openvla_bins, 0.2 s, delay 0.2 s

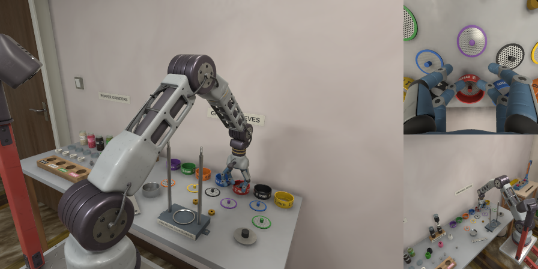R 152 223 1021, -3 95 32, -87 -18 46, 65, tips 18 -41 147, 18 41 146, -18 19 147, -18 -19 147. Base. Camera 599, 3 -95 -32

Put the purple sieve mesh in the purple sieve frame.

117 139 116 128 128 128 132 128 128 128 128 128 128 128 128 128 128 128 128 128 128 128
